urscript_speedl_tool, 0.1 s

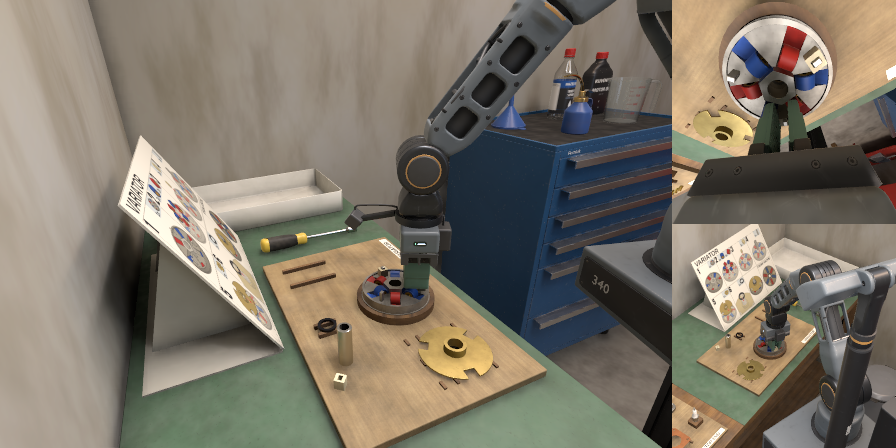R 112 343 521, 0 100 1, 13 0 99, 13. Camera 403, -2 42 91, 100 5 0

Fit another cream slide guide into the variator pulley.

speedl(in_tool([0.000, 0.000, 0.000, 0.00, 0.00, 0.00]), a=5)
rq_move(178)
